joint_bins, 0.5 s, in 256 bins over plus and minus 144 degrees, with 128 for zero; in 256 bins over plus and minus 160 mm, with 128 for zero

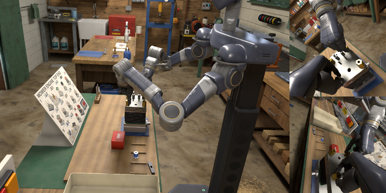R joints 43 61 -75 118 62 -78 11, 399 -41 191, 0 1 -100, 57 82 1, 1, tips 3 34 122, 18 56 125, 7 45 63, -10 43 55, -22 42 51. L joints 27 66 -63 81 89 -87 -48, 480 38 193, -1 -1 -100, 8 100 -1, 0, tips 20 -38 123, 16 -57 124, 6 -44 63, -10 -42 57, -22 -42 51. Torso joints 643. Base. Camera 456 1158 722, -4 -91 -41, -100 2 6

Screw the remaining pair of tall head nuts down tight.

128 128 128 127 129 128 126 10 107 98 143 124 153 141 128 128 128 128 128 128 128 128 128 128 128 128 128 127 129 130 0 132 154 141 123 102 142 128 129 128 128 128 128 128 128 128 128 128 128 128
